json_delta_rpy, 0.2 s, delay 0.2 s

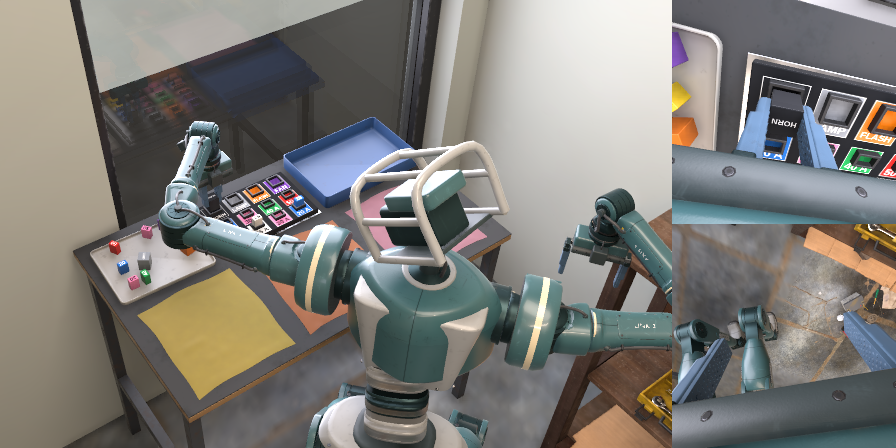R 327 -321 153, 0 0 -100, -1 -100 0, 110. L 363 613 61, 1 -1 -100, 81 -59 1, 27. Base. Camera -1021 -112 1493, 69 19 -70, 30 -95 3

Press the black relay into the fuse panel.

{"left": {"position": {"x": -0.1, "y": -0.2, "z": -0.9}, "grip": 0.00}}
